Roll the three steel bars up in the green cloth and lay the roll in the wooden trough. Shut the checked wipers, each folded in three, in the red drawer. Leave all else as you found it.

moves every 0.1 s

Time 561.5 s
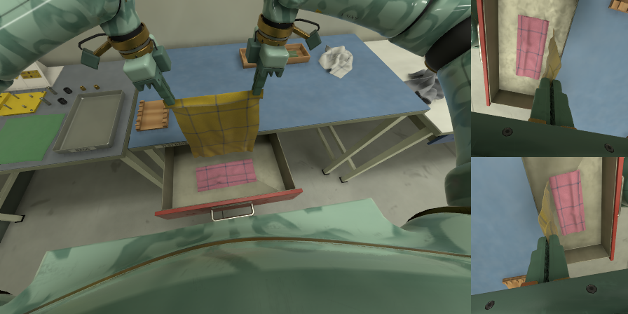C561 R514576341486599498515500401002e589531316 L458575332514599502485500599002e394537288

R500522498 L500522498
R501520497 L501520497
R501518495 L501518496
R501515493 L501516494
R501512490 L501512489
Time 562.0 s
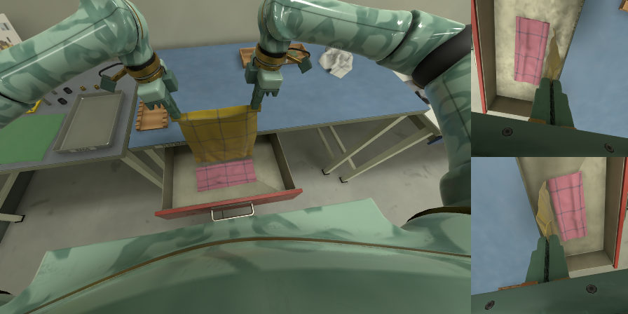C561 R514587339486599498515500401002e590538316 L458586331514599502485500599002e393544287

R502509486 L502509485
R503507481 L503506481
R504506478 L504506478
R504508477 L503508478
R503510477 L503510478
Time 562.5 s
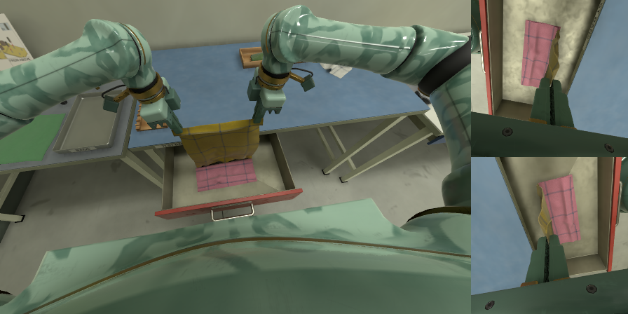C561 R516591330486599498515500401002e594540314 L459591322513599502484500599002e390547284

R503514477 L504514476e495513492
R504518476 L504518475
R504521474 L504521474
R504523473 L504523474
R504524474 L504523475500500499500
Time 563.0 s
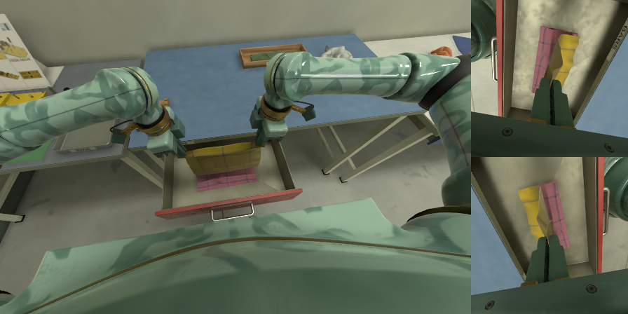C561 R518602316487599498515500401002e598546311 L462602307513599502484500599002e388555279

R504523476 L504523476
R503521479 L503521478
R502518482 L502517482
R502513487 L502513487
R502508492 L502508491
